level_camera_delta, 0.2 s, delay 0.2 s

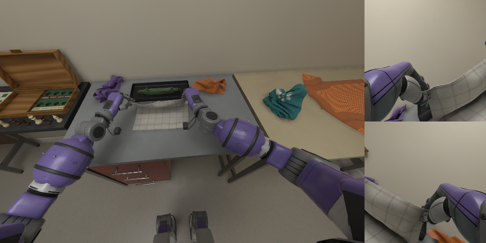R 11 429 444, -26 71 65, -20 -70 69, 0, tips 15 42 125, 24 48 125, 8 52 126, -10 43 55. L -249 430 422, 28 68 67, -7 71 -70, 0, tips 16 -43 124, 23 -50 126, 6 -42 123, -10 -44 55. Base. Head -5 55. Camera 1341, 0 82 58, 100 0 0

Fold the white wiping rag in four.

R502519473504500500500t504531485i495485493m496485492r500499500 L502518474503498502500t502474487i496516493m499509494r500500500
